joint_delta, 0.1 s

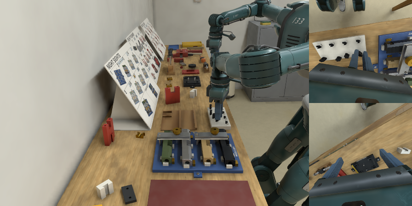R joints 116 71 -118 117 -85 83 -129, 391 -330 123, 0 0 -100, 15 99 0, 110. L joints 90 44 -103 121 -97 79 -116, 369 147 49, 0 0 -100, 24 97 0, 14. Torso joints 412. Base. Camera 387 1065 510, 22 -89 -41, -98 -21 -6

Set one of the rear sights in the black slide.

R501500500500500501501500 L538533515528539534529486 B500500500
